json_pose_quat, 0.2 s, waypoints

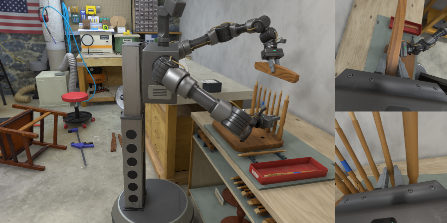R 688 -76 160, 88 47 0, 47 -88 1, 15. L 671 6 408, 14 -54 -83, -97 -25 0, 24. Base. Camera 110 -1376 680, -2 93 -36, 100 3 2
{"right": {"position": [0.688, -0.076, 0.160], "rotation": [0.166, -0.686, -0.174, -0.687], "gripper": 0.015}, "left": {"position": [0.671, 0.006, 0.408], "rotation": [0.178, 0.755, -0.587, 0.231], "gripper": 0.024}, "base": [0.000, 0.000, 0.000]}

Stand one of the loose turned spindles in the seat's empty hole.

{"right": {"position": [0.687, -0.076, 0.150], "gripper": 0.000}, "left": {"rotation": [0.181, 0.754, -0.587, 0.231], "gripper": 0.000}, "base": [0.000, 0.000, 0.001]}
